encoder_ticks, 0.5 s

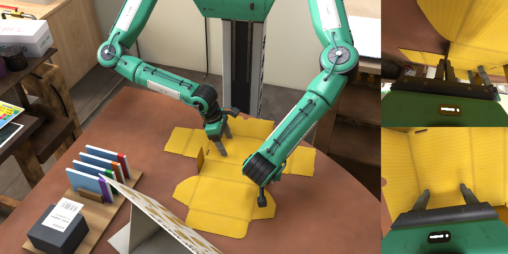R joints 48 21 -87 97 54 -63 -15, 448 50 17, 0 35 -94, 100 1 0, 79. L joints 67 20 -99 51 105 -99 30, 570 202 49, -67 1 -75, 0 -100 -1, 5. Torso joints 705. Base. Camera 1429 283 1011, -70 -26 -67, -29 96 -7
2594,2290,1058,3155,2666,1329,1883,79,2812,2276,917,2623,3245,919,2395,5,705,0,0,2048

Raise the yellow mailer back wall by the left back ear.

2585,2284,1051,3138,2660,1340,1873,80,2818,2303,920,2681,3230,951,2422,0,704,0,0,2048
